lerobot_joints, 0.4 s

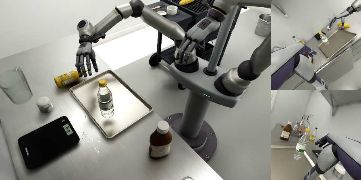R joints 26 37 73 -118 -62 83, 648 -317 139, 24 55 -80, 69 48 54, 106, tips 16 -13 135, 28 114 137, 6 116 138, -18 116 134. L joints -54 7 98 -38 65 47, 390 42 288, 0 0 -100, -97 23 0, 106, tips 17 12 136, 28 -115 137, 6 -116 138, -18 -116 134. Camera 1025 349 768, -49 -49 -72, -70 72 -1
{"right_j1.pos": 26.1, "right_j2.pos": 36.9, "right_j3.pos": 73.3, "right_j4.pos": -117.6, "right_j5.pos": -62.2, "right_j6.pos": 83.4, "right_grip.pos": 100, "right_thumb_x.pos": 16.3, "right_thumb_y.pos": -12.8, "right_thumb_z.pos": 135.5, "right_index_x.pos": 28.3, "right_index_y.pos": 114.4, "right_index_z.pos": 137.4, "right_middle_x.pos": 5.5, "right_middle_y.pos": 116.2, "right_middle_z.pos": 138.2, "right_ring_x.pos": -17.6, "right_ring_y.pos": 115.5, "right_ring_z.pos": 134.2, "left_j1.pos": -53.6, "left_j2.pos": 6.6, "left_j3.pos": 98.3, "left_j4.pos": -38.0, "left_j5.pos": 64.6, "left_j6.pos": 47.3, "left_grip.pos": 100, "left_thumb_x.pos": 16.5, "left_thumb_y.pos": 12.1, "left_thumb_z.pos": 135.8, "left_index_x.pos": 28.4, "left_index_y.pos": -114.9, "left_index_z.pos": 137.3, "left_middle_x.pos": 5.5, "left_middle_y.pos": -115.6, "left_middle_z.pos": 137.8, "left_ring_x.pos": -17.6, "left_ring_y.pos": -116.1, "left_ring_z.pos": 133.8}

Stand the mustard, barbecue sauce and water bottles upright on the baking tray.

{"right_j1.pos": 27.0, "right_j2.pos": 36.3, "right_j3.pos": 68.8, "right_j4.pos": -126.0, "right_j5.pos": -62.3, "right_j6.pos": 74.4, "right_grip.pos": 100, "right_thumb_x.pos": 16.2, "right_thumb_y.pos": -12.9, "right_thumb_z.pos": 135.7, "right_index_x.pos": 28.8, "right_index_y.pos": 114.0, "right_index_z.pos": 137.1, "right_middle_x.pos": 5.5, "right_middle_y.pos": 116.5, "right_middle_z.pos": 138.3, "right_ring_x.pos": -17.8, "right_ring_y.pos": 115.5, "right_ring_z.pos": 134.7, "left_j1.pos": -53.6, "left_j2.pos": 6.6, "left_j3.pos": 98.3, "left_j4.pos": -38.0, "left_j5.pos": 64.6, "left_j6.pos": 47.3, "left_grip.pos": 100, "left_thumb_x.pos": 16.5, "left_thumb_y.pos": 12.1, "left_thumb_z.pos": 135.8, "left_index_x.pos": 28.4, "left_index_y.pos": -114.9, "left_index_z.pos": 137.3, "left_middle_x.pos": 5.5, "left_middle_y.pos": -115.6, "left_middle_z.pos": 137.8, "left_ring_x.pos": -17.6, "left_ring_y.pos": -116.1, "left_ring_z.pos": 133.8}
